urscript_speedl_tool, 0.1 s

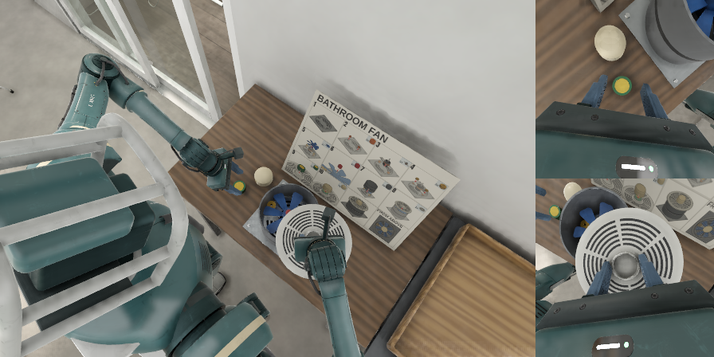R 85 887 204, -2 90 44, 100 0 4, 48. L -127 990 403, 43 90 -2, -4 -1 -100, 59. Base. Camera 1051, -3 92 38, 100 4 0

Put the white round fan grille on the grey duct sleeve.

speedl(in_tool([0.151, -0.096, 0.067, 0.24, 0.03, -0.55]), a=5) # right
rq_move(165) # right
speedl(in_tool([0.000, 0.000, 0.000, 0.00, 0.00, 0.00]), a=5) # left
rq_move(119) # left
set_base([0.000, 0.000, 0.00])
